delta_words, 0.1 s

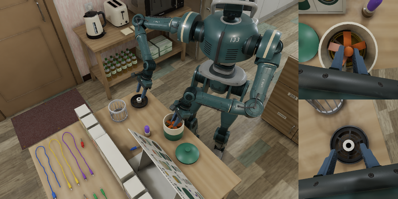R -124 1066 1040, -35 92 -19, -48 0 88, 54. L 74 1044 783, -38 91 -14, -34 1 94, 20. Base. Camera 1944, -5 73 68, 100 6 0

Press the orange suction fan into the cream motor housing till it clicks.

R left 1 tipaway 0 L up 2 tipright 1 close 9 B500500500
